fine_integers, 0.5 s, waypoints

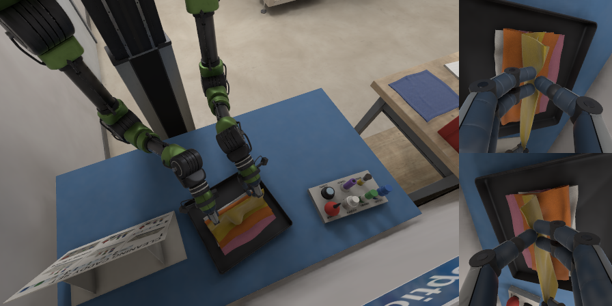R 606 -64 950, 33 1 -94, -94 5 -33, 0, tips 0 -7 143, 12 6 145, -12 7 145. L 603 101 950, 33 0 -95, 94 9 33, 0, tips 0 7 143, 12 -8 145, -12 -7 145. Base. Camera 786 -84 1738, -42 22 -88, 51 86 -3
60604,-6393,95027,-19824,20801,-3256,0,0,-670,14309,1151,619,14475,-1152,664,14509,60337,10130,95044,19458,21237,3289,0,0,742,14305,1151,-756,14501,-1152,-704,14504,0,0,0

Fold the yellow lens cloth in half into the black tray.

60325,-6408,95167,-19858,20827,-3279,28,0,-378,14195,1152,359,14375,-1151,390,14406,60060,10109,95179,19464,21244,3284,0,0,520,14205,1152,-553,14415,-1152,-411,14389,3,1,-1
